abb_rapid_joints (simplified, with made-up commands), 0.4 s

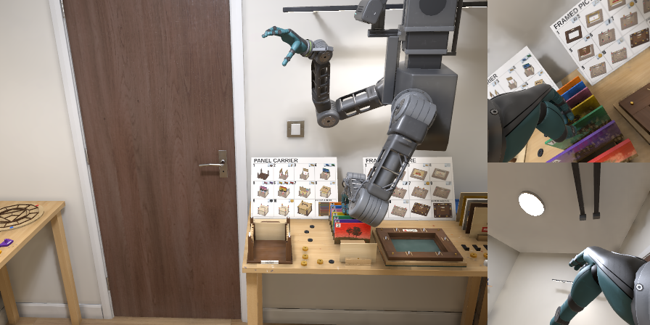R joints 61 7 -34 119 19 -56 50, 503 92 834, 53 77 -34, 48 6 88, 96, tips 15 -12 123, 21 106 124, 4 106 125, -13 107 122. L joints 24 27 -88 111 19 -48 8, 208 -84 120, 1 -1 -100, -18 98 -1, 12, tips 15 -34 124, 21 -60 125, 4 -61 125, -13 -61 121. Torso joints 654. Base. Camera 241 1653 992, 23 -91 -35, -97 -24 -3
T_ROB_R: MoveAbsJ [60.8,7.1,-33.9,119.2,19.1,-56.2,50.2], v10, fine, tool0;
T_ROB_R: g_MoveTo 96.0;
T_ROB_R: Set_thumb [15.0,-12.1,123.1];
T_ROB_R: Set_index [21.1,105.7,124.2];
T_ROB_R: Set_middle [4.0,106.3,125.3];
T_ROB_R: Set_ring [-12.5,106.7,121.6];
T_ROB_L: MoveAbsJ [24.2,27.3,-88.3,111.1,19.4,-47.6,8.4], v10, fine, tool0;
T_ROB_L: g_MoveTo 11.7;
T_ROB_L: Set_thumb [15.3,-33.5,124.3];
T_ROB_L: Set_index [20.9,-60.0,124.9];
T_ROB_L: Set_middle [4.2,-60.5,125.0];
T_ROB_L: Set_ring [-12.8,-61.0,121.4];
Set_torso [654.4];
Set_base [0.0,0.0,0.0];

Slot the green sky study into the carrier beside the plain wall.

T_ROB_R: Set_thumb [14.9,-12.0,123.1];
T_ROB_L: MoveAbsJ [24.0,26.8,-88.6,109.2,19.5,-46.4,7.8], v30, fine, tool0;
T_ROB_L: g_MoveTo 11.8;
T_ROB_L: Set_thumb [15.4,-32.9,124.9];
T_ROB_L: Set_index [21.0,-60.1,124.9];
T_ROB_L: Set_middle [4.2,-59.8,125.1];
T_ROB_L: Set_ring [-12.7,-61.1,121.4];
Set_base [-0.1,0.0,0.0];
